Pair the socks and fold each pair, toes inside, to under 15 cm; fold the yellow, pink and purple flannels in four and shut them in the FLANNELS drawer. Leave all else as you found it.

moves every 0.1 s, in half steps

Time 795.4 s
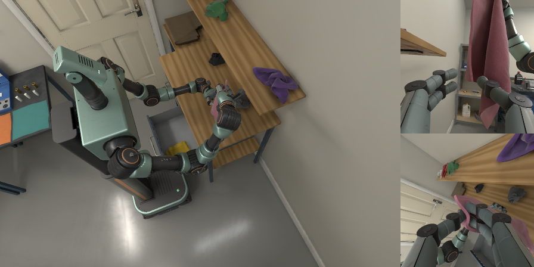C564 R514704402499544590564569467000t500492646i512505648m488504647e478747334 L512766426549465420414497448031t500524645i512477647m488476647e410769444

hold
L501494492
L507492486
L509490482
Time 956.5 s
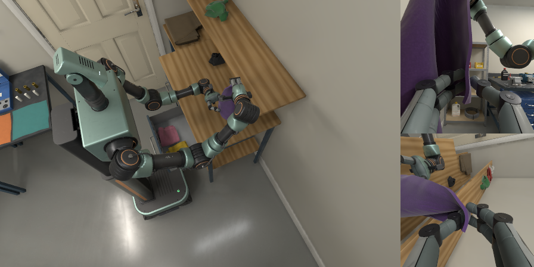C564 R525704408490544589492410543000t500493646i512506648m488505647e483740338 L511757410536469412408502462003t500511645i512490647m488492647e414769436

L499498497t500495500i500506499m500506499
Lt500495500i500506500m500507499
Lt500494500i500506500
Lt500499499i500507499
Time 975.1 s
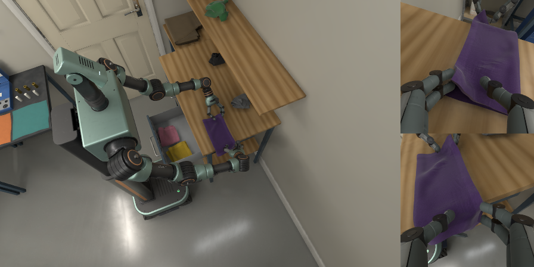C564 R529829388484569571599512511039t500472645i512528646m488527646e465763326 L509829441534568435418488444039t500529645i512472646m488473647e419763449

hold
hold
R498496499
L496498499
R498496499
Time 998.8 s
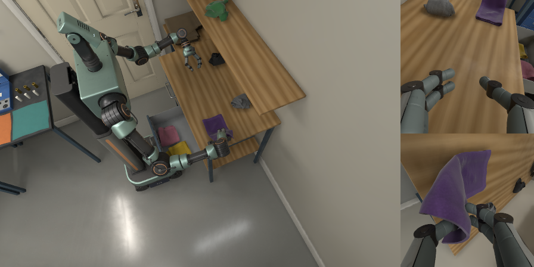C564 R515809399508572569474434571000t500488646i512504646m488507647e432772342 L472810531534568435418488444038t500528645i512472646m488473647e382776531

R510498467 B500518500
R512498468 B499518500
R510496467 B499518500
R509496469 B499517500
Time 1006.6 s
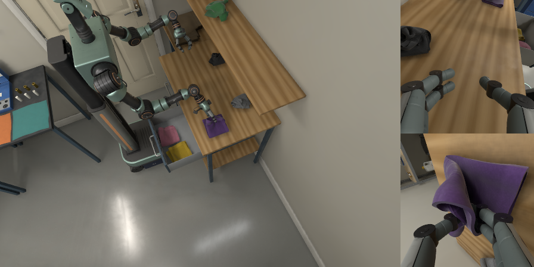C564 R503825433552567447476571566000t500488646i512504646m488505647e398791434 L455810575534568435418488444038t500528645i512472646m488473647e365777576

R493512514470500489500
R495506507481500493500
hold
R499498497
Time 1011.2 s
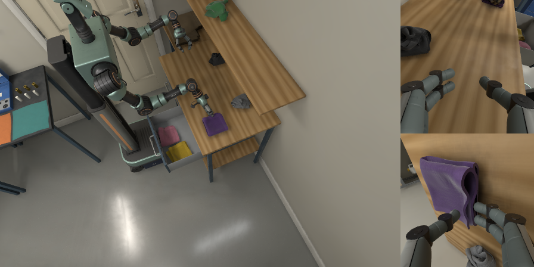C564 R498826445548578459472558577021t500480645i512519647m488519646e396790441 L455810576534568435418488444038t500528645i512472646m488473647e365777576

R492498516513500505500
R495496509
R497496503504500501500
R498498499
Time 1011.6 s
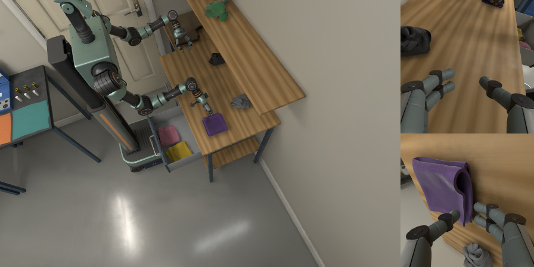C564 R497826447546581463471553580021t500480645i512519647m488519646e396790441 L455810576534568435418488444038t500528645i512472646m488473647e365777576

hold
hold
hold
R501490498506512500500t500491500i500509500m500509500
R501480496511524500500t500490500i500510500m500510500
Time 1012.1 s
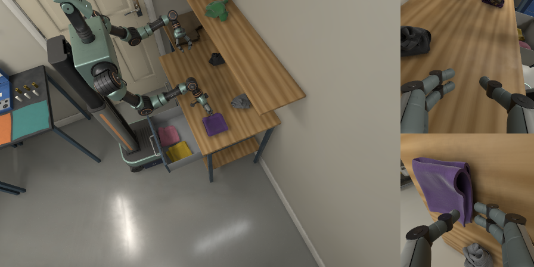C564 R497825447545581463473552581025t500478645i512520647m488520647e397790441 L455810576534568435418488444038t500528645i512472646m488473647e365777576

R503476497515530501500
R503476497514530503500
R503476497514528503500
R501476496514530503500
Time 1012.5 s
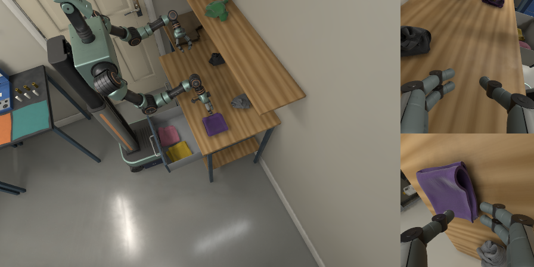C564 R498820447536586463491543590041t500470645i512528647m488528647e404787441 L455810576534568435418488444038t500528645i512472646m488473647e365777576

R503484492514530503500
R507490488515530501500
R510494484516530502500
R508496484516532502500
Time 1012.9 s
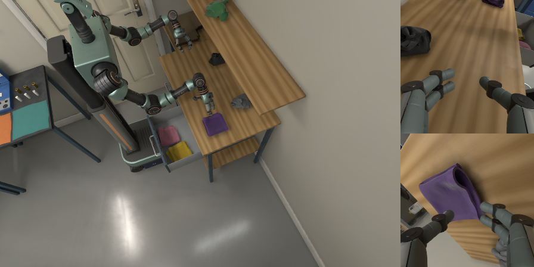C564 R499819445527590465511533594041t500470645i512528647m488529647e411785438 L455810576534568435418488444038t500528645i512472646m488473647e365777576

R508494484516532504500
R507496486516530504500
R509494486516530502500
R508494484516532502500
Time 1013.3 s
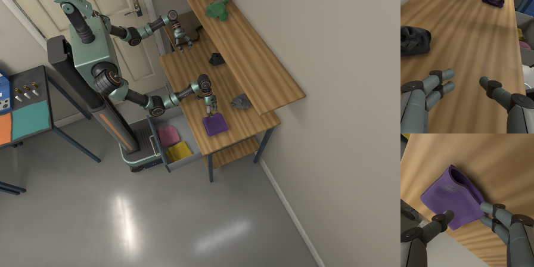C564 R501818442517594471532523592041t500470645i512528647m488529647e417782434 L455810576534568435418488444038t500528645i512472646m488473647e365777576

R508494484515532501500
R508494484514532503500
R507496486516530504500
R507496486516530502500
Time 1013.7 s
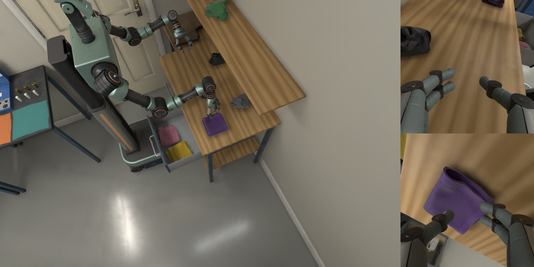C564 R503817440510597478552514584041t500470645i512529647m488529647e423779429 L455810576534568435418488444038t500528645i512472646m488473647e365777576

R506496485516530502500
R506496483516530502500
R508500484514530503500
R507506486512528502500
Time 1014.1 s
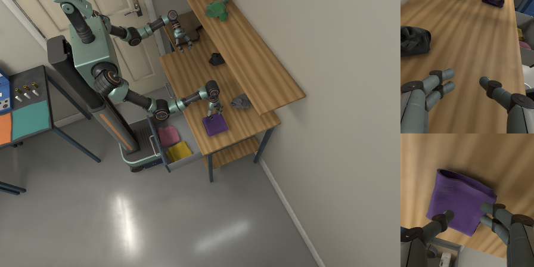C564 R504817437504599488569506572041t500470645i512529647m488529647e427776423 L455810575534568435418488444038t500528645i512472646m488473647e365777576

R506510485513526500500
R506512485515526501500
R506512483514526503500
R506512485512526502500
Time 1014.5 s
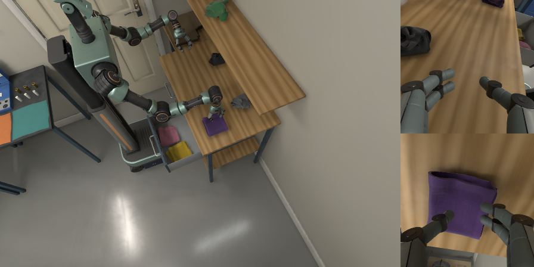C564 R506820434501600497582501557041t500470645i512529647m488529647e428774418 L455810575534568435418488444038t500528645i512472646m488473647e365777576

R507510486513526500500
R506510485513526500500
R506510483513526500500
R506512485512524502500
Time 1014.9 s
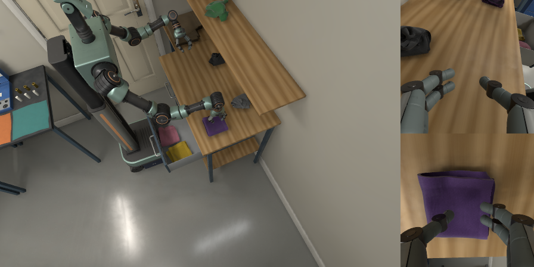C564 R508823431500600506591498540041t500470645i512529647m488529647e429772414 L455810575534568435418488444038t500528645i512472646m488473647e365777576

R503506491508514501500
hold
hold
hold
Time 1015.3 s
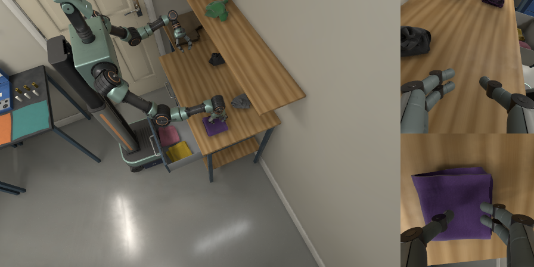C564 R508824430500600509594497534041t500470645i512529647m488529647e430772412 L455810575534568435418488444038t500528645i512472646m488473647e365777576

hold
R498506499
R498516499
R496522501
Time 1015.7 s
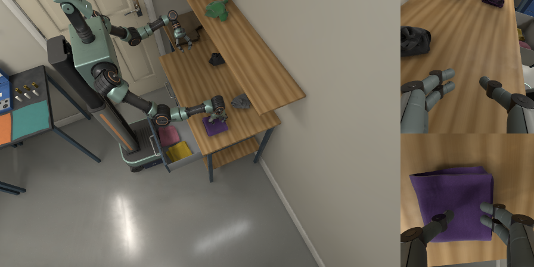C564 R508826430500600509594497535041t500470645i512529647m488529647e429772412 L455810575534568435418488444038t500528645i512472646m488473647e365777576

R496522501
R498520499
R498518499
R498512499
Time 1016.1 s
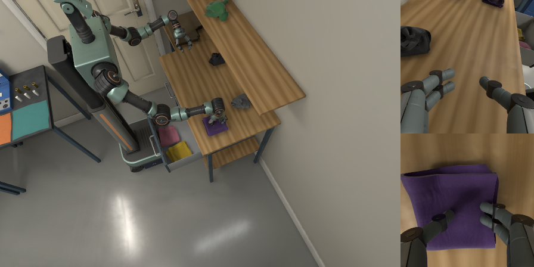C564 R508830430500600509594497535041t500470645i512528647m488528646e429772413 L455810575534568435418488444038t500528645i512472646m488473647e365777576

hold
hold
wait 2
B499500500
B497500500
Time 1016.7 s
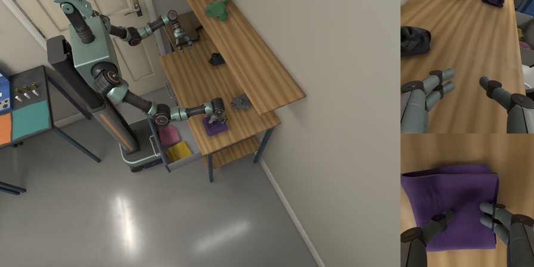C564 R508830430500600509594496535041t500470645i512528646m488528646e429772413 L455810576534568435418488444038t500528645i512472646m488473647e365777576

Rm500501501 B496500500
Rt500501501 B495500500
Rt500500501 B494500500
Rt500498501m500499500 B492500500
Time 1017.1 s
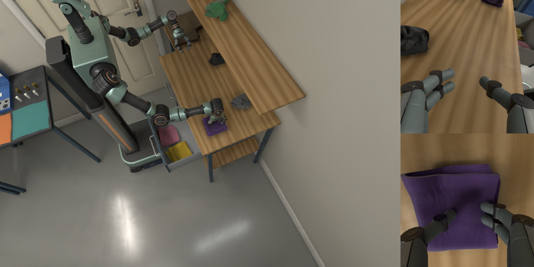C564 R507830429501600509594496535040t500473645i512529647m488530647e427772412 L453810575534568435418488444038t500528645i512472646m488473647e363777575

Rm500498500 B491500500
Ri500499500 B490500500
Rt500496501m500497500 B490500500
B490500500
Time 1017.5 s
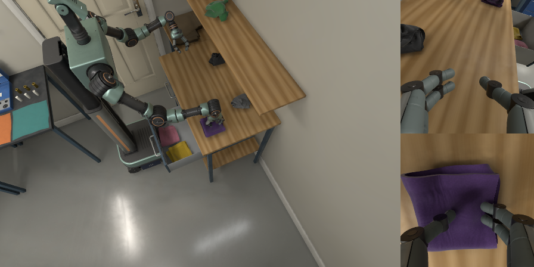C564 R503830428501600509594496535040t500472645i512529647m488530647e423772411 L449810573534568435418488444038t500528645i512472646m488473647e359777574

Rt500496501 B490500500
Rt500496500 B489500500
Rt500496500i500499500 B489500500
B489500500
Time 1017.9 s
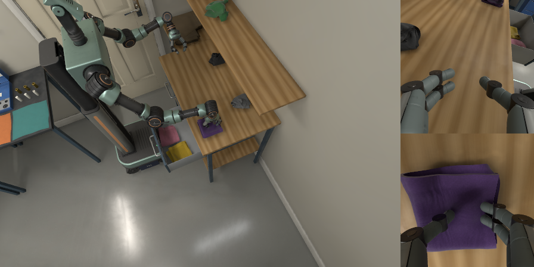C564 R499830426501600509594496535041t500471645i512529647m488529647e419772409 L445810572534568435418488444038t500528645i512472646m488473647e355777572

Ri500498500 B490500500
Rt500497501 B490500500
Ri500499500m500498499 B491500500
B492500500
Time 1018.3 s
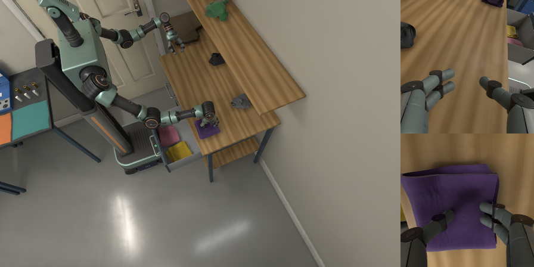C564 R495830425501600509594496535041t500470646i512528647m488528647e415772408 L441810570534568435418488444038t500528645i512472646m488473647e351777571

B493500500
B495500500
Rm500499500 B496500500
B497500500
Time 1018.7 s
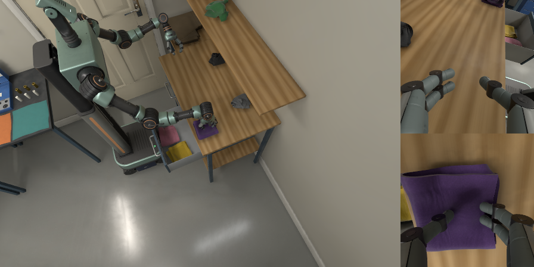C564 R493830424501600509594496535041t500470646i512528647m488528646e413772407 L439810570534568435418488444038t500528645i512472646m488473647e349777570

Rt500498500
B499500500
Ri500501500m500500501 B498500500
B496500500
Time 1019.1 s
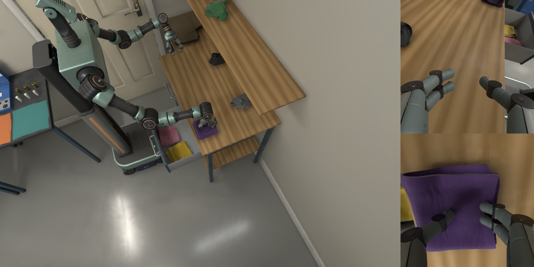C564 R492830424501600509594496535041t500470645i512528647m488528646e412772407 L438810569534568435418488444038t500528645i512472646m488473647e348777570

Rt500498501 B495500500
B493500500
B492500500
Ri500499500 B491500500
